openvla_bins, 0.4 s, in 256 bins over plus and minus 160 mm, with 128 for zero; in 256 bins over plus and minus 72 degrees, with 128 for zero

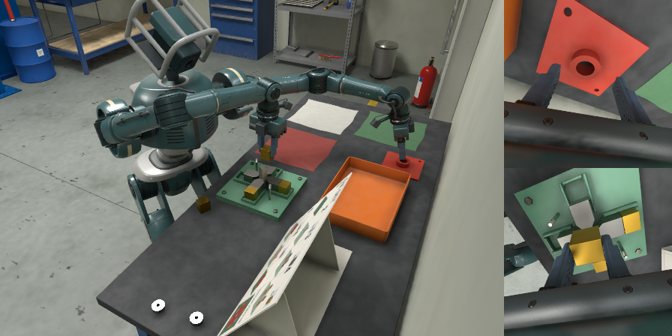R 50 -57 1223, 1 82 58, 82 32 -48, 36. L 542 -65 1368, 26 81 52, 23 -58 78, 70. Base. Camera 819, -1 -81 -58

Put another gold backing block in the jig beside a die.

132 125 132 128 127 128 59 128 128 128 128 128 128 161 128 128 128
